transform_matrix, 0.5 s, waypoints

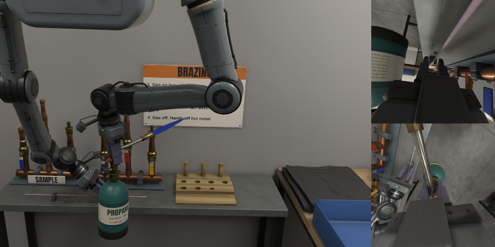R 134 -15 996, 8 -9 -99, -75 -66 0, 24. L 251 54 793, 8 -73 -68, 99 11 0, 24. Base. Camera -892 -335 1472, 94 9 -32, 10 -99 3
right matrix: 0.655 -0.751 0.079 0.134 -0.746 -0.660 -0.089 -0.015 0.119 -0.001 -0.993 0.996; gripper: 0.024
left matrix: -0.069 0.994 0.079 0.251 0.676 0.105 -0.729 0.054 -0.733 0.003 -0.680 0.793; gripper: 0.024
base: 0.000 0.000 0.000

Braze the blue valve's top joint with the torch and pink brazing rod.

right matrix: 0.655 -0.751 0.078 0.134 -0.746 -0.660 -0.086 -0.015 0.116 -0.002 -0.993 0.999; gripper: 0.000
left matrix: -0.072 0.994 0.077 0.251 0.682 0.106 -0.723 0.053 -0.727 0.000 -0.686 0.787; gripper: 0.000
